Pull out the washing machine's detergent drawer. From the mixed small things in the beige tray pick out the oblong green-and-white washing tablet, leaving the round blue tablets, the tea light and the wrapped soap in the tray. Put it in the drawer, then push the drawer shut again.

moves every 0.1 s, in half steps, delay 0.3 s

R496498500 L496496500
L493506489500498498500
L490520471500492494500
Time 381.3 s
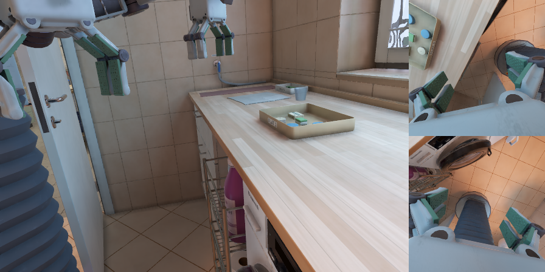C518 R459510324500600500440500420112e380470263 L504502421499600500440499420112e438446498

R498496498 L486538449497486488500
L482552429497482484500
L480558421497480482500
L480558425495480482500
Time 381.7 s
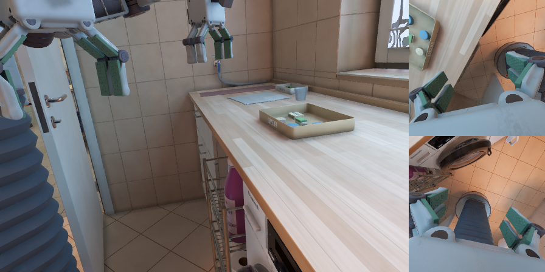C518 R459510324500600500440500420112e380470264 L503504418501600500442500419112e440447498

L482558429495480482500
L482566431494478480500
L482576431494476478500e535620457
L483584435494474476500e526610454
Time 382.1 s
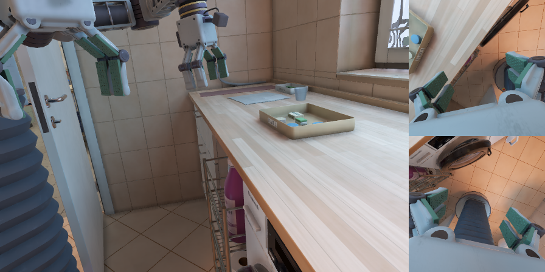C518 R459510324500600500440500420112e380470264 L500518402514599498456505410112e447459495

L485586443494474476500
L486590457494472476500
L491594469496472474500
L494594480496472474500
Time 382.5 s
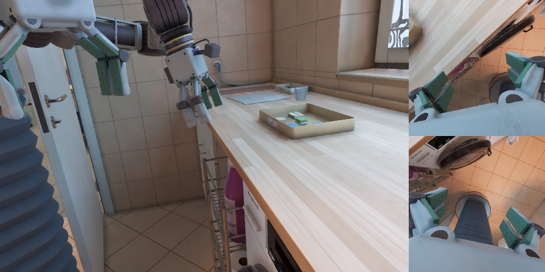C518 R459510324500600500440500420112e380470264 L497535388529596498474506404112e454483487

L497596488494472474500
L497596492494472474500
L498590494496474476500
L498572496496480480500
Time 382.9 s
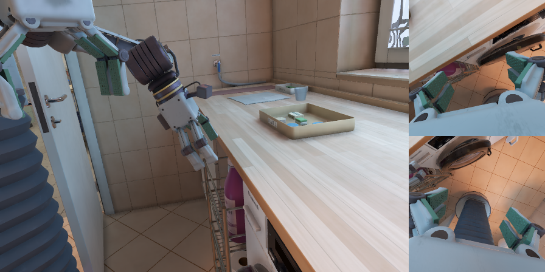C518 R459510324500600500440500420112e380470264 L496554381545589503496505400112e454500480

L498550498497486486500
L498524502
L498506502500498498500
hold
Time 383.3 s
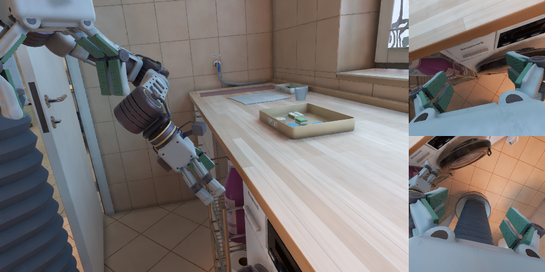C518 R459510324500600500440500420112e380470264 L496570380556582508512501401112e450513474

L498496500
L500502500
L508518501502500496500
L520540504502500494500
L531564506501500492500e497516486
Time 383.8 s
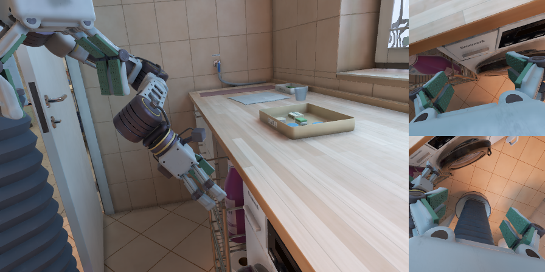C518 R459510324500600500440500420112e380470264 L496574380558581509516500401112e449515474

L539578507501500490500
L543582509501500490500
L541574507501502490500
L539558507
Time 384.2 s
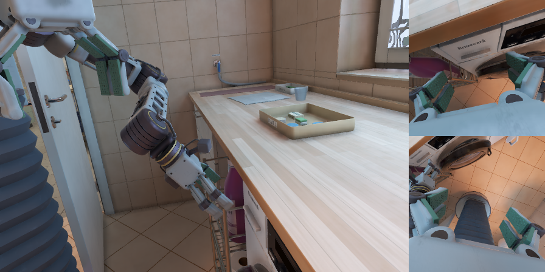C518 R459510324500600500440500420112e380470264 L500582381561579510516500401112e449517472

L537538507500500496500
L533524505
L524516504
hold
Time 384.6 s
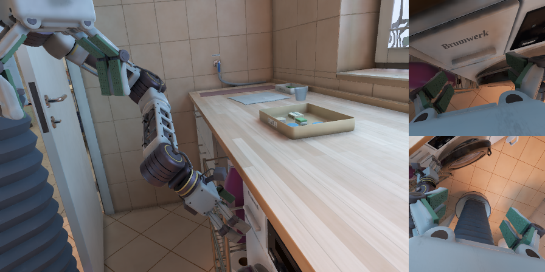C518 R459510324500600500440500420112e380470264 L510598382566575511516500401112e447523468

hold
L498496500
L498496500500500500460
L498496500500500500460
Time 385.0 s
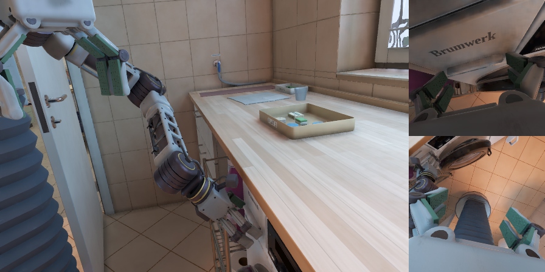C518 R459510324500600500440500420112e380470264 L515603383566574511516500401112e447524466

L498496500500500500460
L500498504502500500490
L504498500500500500490
L502498500500500500490
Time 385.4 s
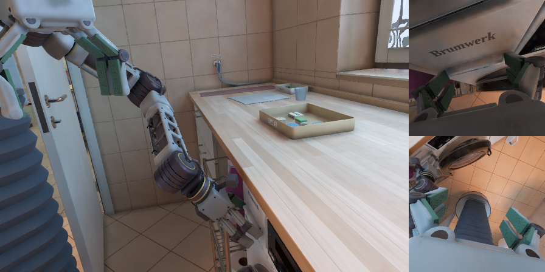C518 R459510324500600500440500420112e380470264 L515603383566574510516500401102e447524466

L502498502500500500490
hold
hold
hold
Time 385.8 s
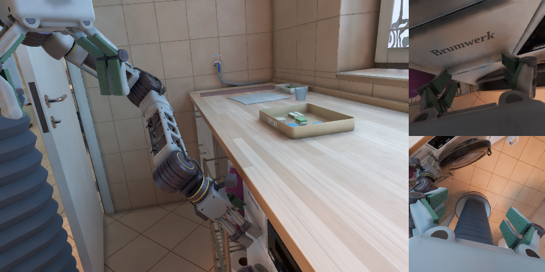C518 R459510324500600500440500420112e380470264 L515602383566574510516500401099e447524466

L502498500
hold
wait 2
L486498497
L467498495
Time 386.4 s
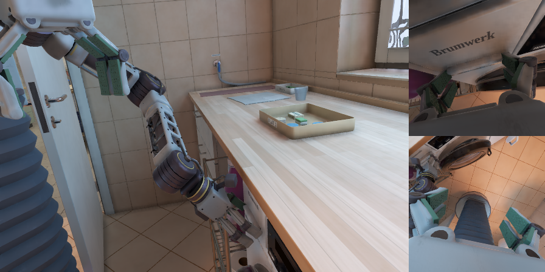C518 R459510324500600500440500420112e380470264 L515603383566574510515500401100e447524467

L435498489e492508499
L413498485e488512499
L402498484e484516497
L400498482e480522496
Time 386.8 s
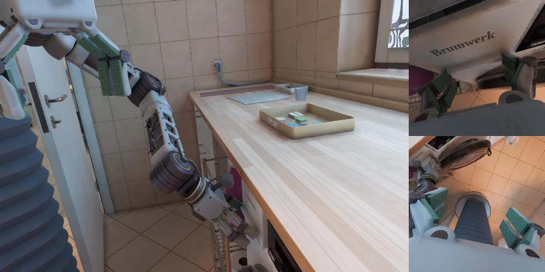C518 R460511324500600500440500420112e380470264 L511603382566574510515500401100e446524467

L402498482e479522494
L404498482e479524492
L416498485e481522491
L437498487e485518491
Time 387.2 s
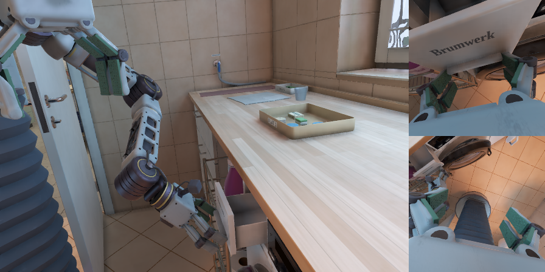C518 R459510324500600500440500420112e380470264 L495602380567574510515500401100e443526468

L463498491
hold
hold
hold
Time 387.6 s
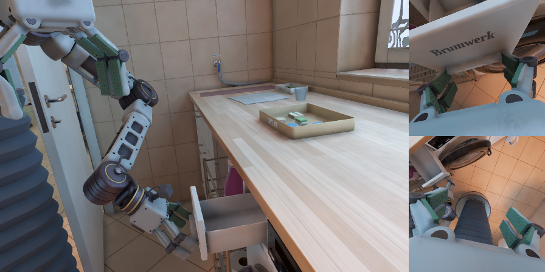C518 R459510324500600500440500420112e380470264 L478602377566574510515500401100e439530468

L496498496500500500512
hold
hold
hold
L490488499
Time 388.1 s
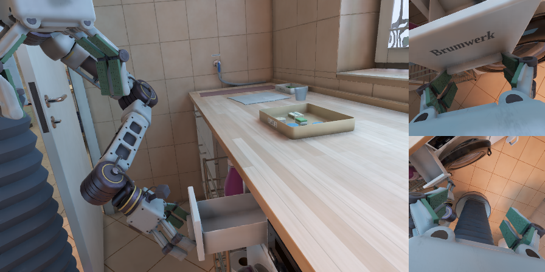C518 R459510324500600500440500420112e380470264 L477602377566574510515500401101e439530468

L478468498
L472440496500500504495
L480410498499500510500
L492390499497500516489e527466516
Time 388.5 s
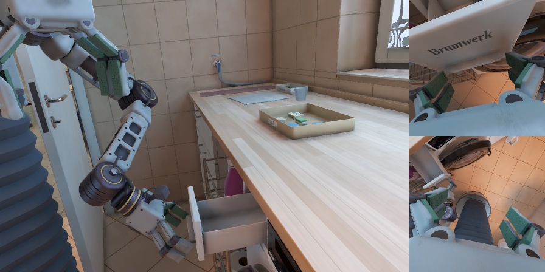C518 R459510324500600500440500420112e380470264 L476602377566574510515500401112e438530467

L504384504497500518500e533458515
L519386512498498520492e536452519
L534394523498498520500e532442527
L549402534498500520490
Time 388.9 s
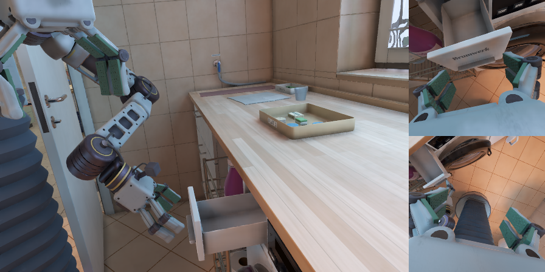C518 R459510324500600500440500420112e380470264 L472586376561579509515500401101e441526470

L560408543498500520500
L562418549498500520489
L564418549497500518500
L568422553497500518491
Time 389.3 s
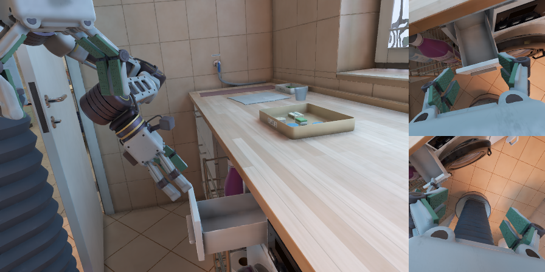C518 R459510324500600500440500420112e380470264 L479564381549587507515500401086e448514477

L571430554497500516500
L575440560497500516495
L577452564497500514500
L582464570499500512500
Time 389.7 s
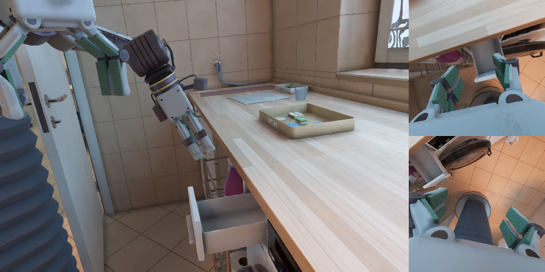C518 R459510324500600500440500420112e380470264 L493548391536593506515500401068e451495486

L584478571499500510500
L586490573499500508500
L584496573498500506500
L584500575498500506500
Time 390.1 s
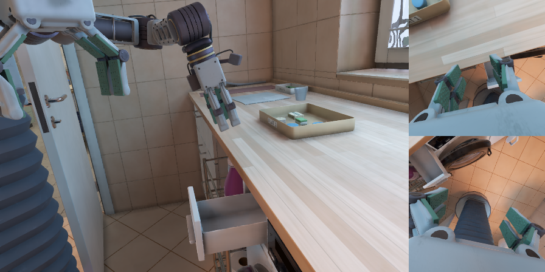C518 R459510324500600500440500420112e380470264 L510538404526596504514500401063e450475492

L584502573500500506500
L582502574500500506500
L582504572500500506500
L582502572500500506500
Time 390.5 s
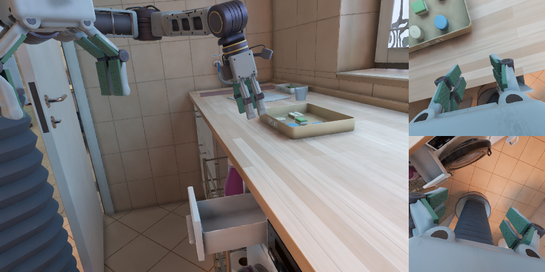C518 R459510324500600500440500420112e380470264 L529537419520598503514500401063e450471492

L580504566500500506500
L577500562500500506500e540566427
L567502555502500504500e542560420
L560504549502500504500e543542416
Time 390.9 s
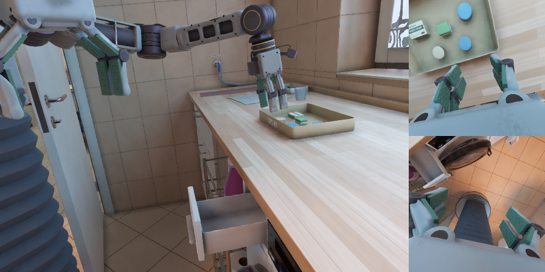C518 R459510324500600500440500420112e380470263 L548538434515599501514499401063e453486487

L554500544502500504500e544506426
L545498536
L530496526502500500500
hold
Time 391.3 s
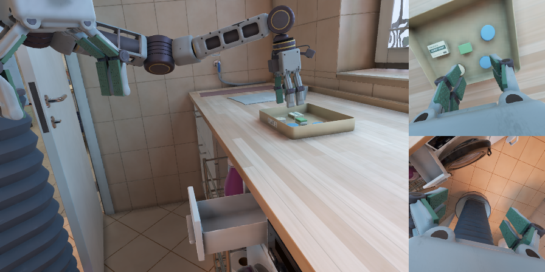C518 R459510324500600500440500420112e380470263 L562539446511599501514499401063e461497473

hold
hold
hold
hold
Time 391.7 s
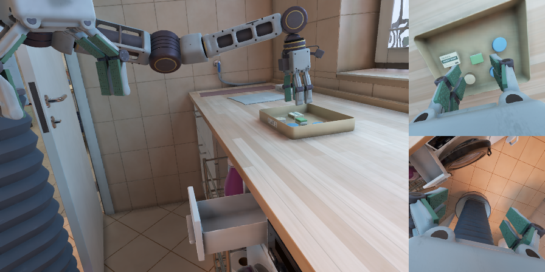C518 R459510324500600500440500420112e380470263 L572540453508600500514499401063e467494465

hold
L492492499
hold
hold
hold
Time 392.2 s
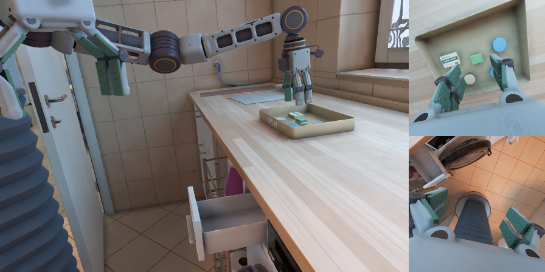C518 R459510324500600500440500420112e380470263 L572540453509600501514500401063e466494465

L502516500500500500492
L510538499500500500487
L512556497
L512562497
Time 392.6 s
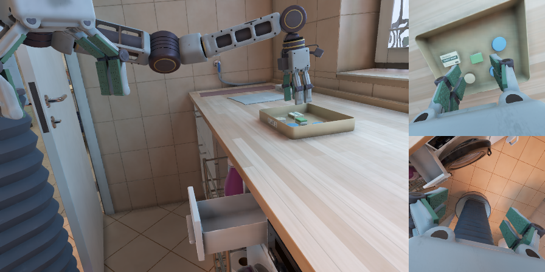C518 R459510324500600500440500420112e380470263 L571539453509600501514500401063e466494466

L506556500
L500542500
L496520500
hold
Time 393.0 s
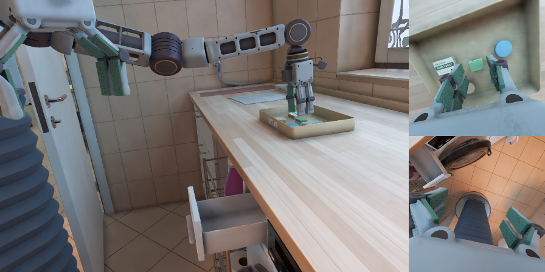C518 R459510324500600500440500420112e380470263 L574549452508600501514500401050e468496460

hold
L494494500500500500482
hold
hold
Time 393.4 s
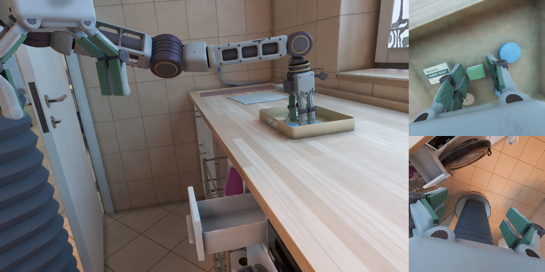C518 R459510324500600500440500420112e380470263 L575557452509600501514500401050e469497458

hold
hold
hold
L492472501500500500496
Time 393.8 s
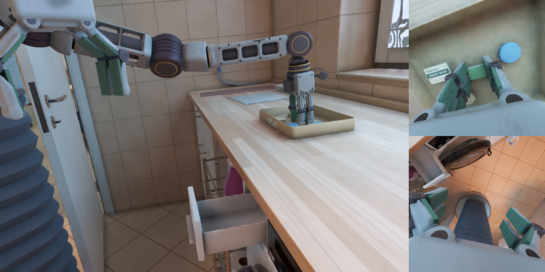C518 R459510324500600500440500420112e380470263 L575557452509600501514500401035e469497457

L488444497
L477418490
L464412479
L451432464500500500500
L440466449e477500542
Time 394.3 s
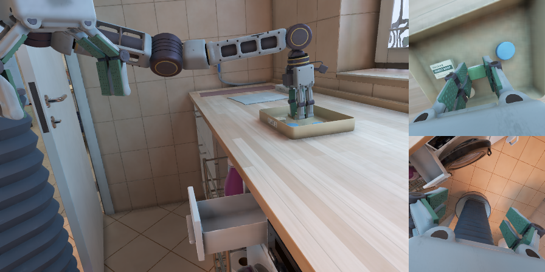C518 R459510324500600500440500420112e380470263 L574550452509600501514500401035e468497460

L429492436e474498546
L420498428e471500542
L413500423e475506532
L411500421498498502500e480508524
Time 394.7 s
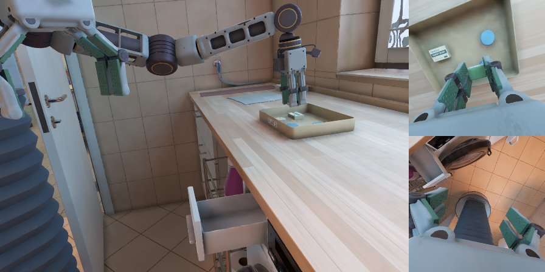C518 R459510324500600500440500420112e380470263 L564539444509600502514501401035e463496469

L413502421
L413500421
L413500423
L413500423
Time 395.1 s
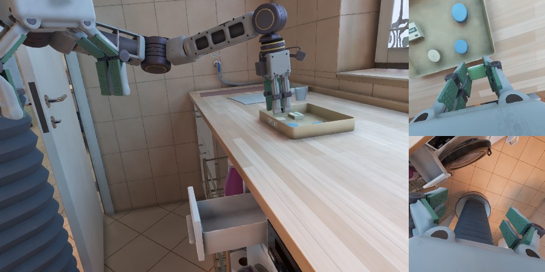C518 R459510324500600500440500420112e380470263 L547540428509600502514501401035e457496479

L413502421
L413500419498498502500
L415500421
L413500421
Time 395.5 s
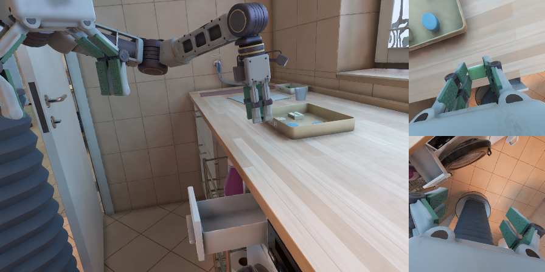C518 R459510324500600500440500420112e380470264 L529540412509600502514501401035e454498482

L415502423e512518473
L415504421e516510471
L422520428e511522467
L435546439
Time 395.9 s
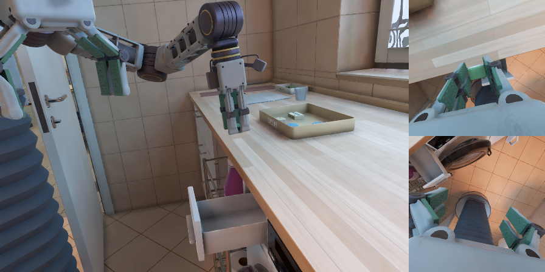C518 R459510324500600500440500420112e380470264 L512541395508600501515500401035e454503478

L454578458
L480596480
L498596496
L502578502500500500500
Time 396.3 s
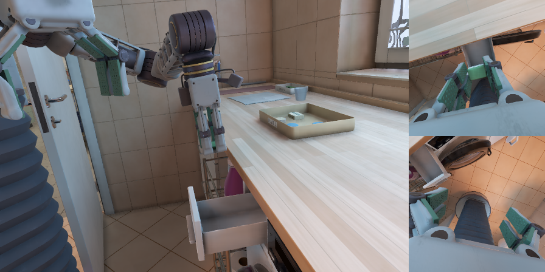C518 R459510324500600500440500420112e380470264 L497548381508600501515500401035e455507473

L502548502
L498518500
hold
hold
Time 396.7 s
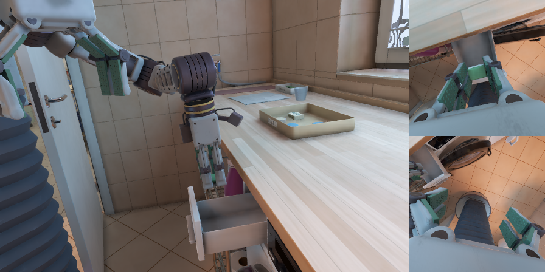C518 R459510324500600500440500420112e380470264 L497567380507600502515500401035e452514471

hold
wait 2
L500496502
hold
hold
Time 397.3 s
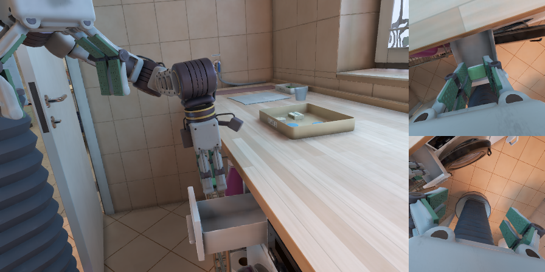C518 R459510324500600500440500420112e380470264 L497568380507600501515500401035e452514471

hold
L500522500
L500548500
L502578500
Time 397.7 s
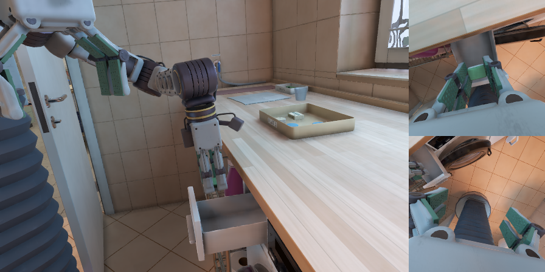C518 R459510324500600500440500420112e380470264 L497568380507600501515500401035e452514471

L502596500
L504600502
L502588500
L502568502
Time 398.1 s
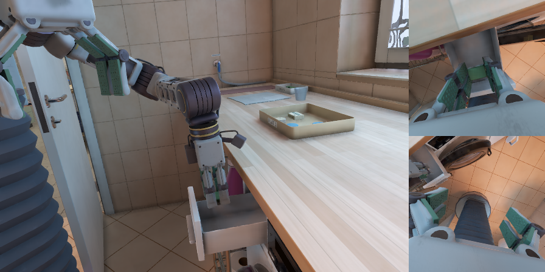C518 R459510324500600500440500420112e380470264 L498581380507600502515501401035e450517470

L498546500500500500511
L500520500
hold
hold
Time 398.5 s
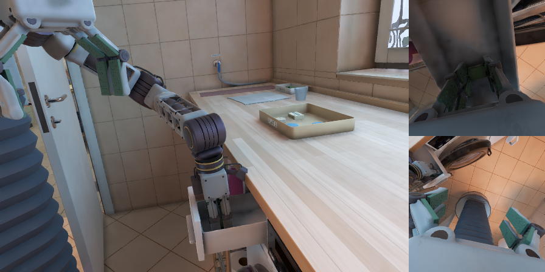C518 R459510324500600500440500420112e380470264 L499598380507600502515501401036e447523467

hold
hold
L496472500
L494444500e513480509
L494412498
